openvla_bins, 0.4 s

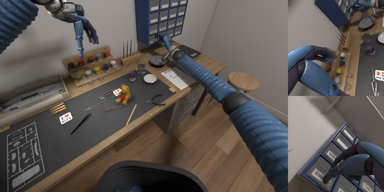R 96 -438 912, -59 -43 68, -14 -78 -61, 12, tips 16 21 145, 15 61 142, 6 35 79, -9 32 70. L -244 -214 517, 2 67 74, -14 73 -67, 116, tips 15 27 139, 23 -111 142, 6 -111 142, -10 -112 137. Camera 527, -2 -67 -74

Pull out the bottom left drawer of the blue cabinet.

123 123 132 128 128 128 20 128 128 128 128 128 128 128 128 129 128 128 128 128 128 128 128 128 128 255 128 128 128 128 128 128 128 128 128 128 128 128
